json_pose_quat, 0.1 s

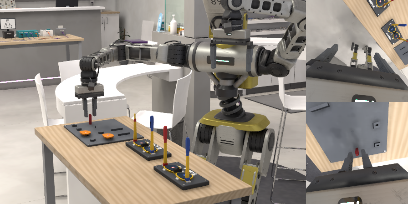R 348 -478 47, 0 0 -100, 84 -54 0, 26. L 437 174 311, 0 0 -100, 0 -100 0, 110. Camera 1989 790 583, -84 -49 -23, -51 86 0
{"right": {"position": [0.348, -0.478, 0.047], "rotation": [0.000, -0.879, -0.477, 0.000], "gripper": 0.026}, "left": {"position": [0.437, 0.174, 0.311], "rotation": [0.000, 1.000, 0.001, 0.000], "gripper": 0.110}}

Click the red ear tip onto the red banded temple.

{"right": {"position": [0.349, -0.478, 0.032], "rotation": [0.000, -0.879, -0.477, -0.001]}}
